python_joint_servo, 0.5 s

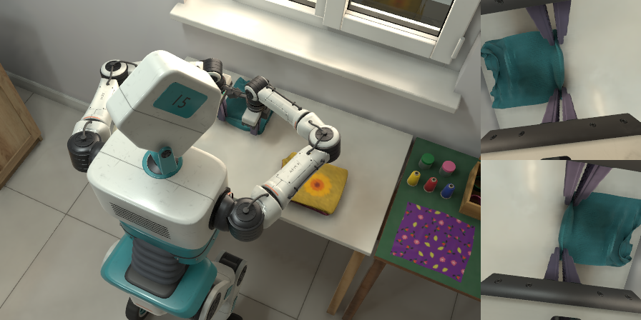R joints 92 22 -100 89 89 -76 -23, 501 -62 21, 8 5 -100, 100 1 8, 8. L joints 80 23 -85 88 78 -86 -24, 506 66 23, 8 -6 -100, -100 -2 -8, 7. Torso joints 278. Base. Camera -466 -485 1541, 47 23 -85, 43 -90 -1
right.servo_j([1.599, 0.386, -1.747, 1.552, 1.548, -1.326, -0.409])
right.gripper.move(0.008)
left.servo_j([1.405, 0.398, -1.476, 1.536, 1.368, -1.510, -0.427])
left.gripper.move(0.007)
torso.move(0.278)
base.move(0.000, 0.000, 0.000)

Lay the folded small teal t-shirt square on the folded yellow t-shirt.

right.servo_j([1.614, 0.383, -1.727, 1.533, 1.574, -1.352, -0.429])
right.gripper.move(0.003)
left.servo_j([1.423, 0.394, -1.463, 1.521, 1.389, -1.534, -0.440])
left.gripper.move(0.005)
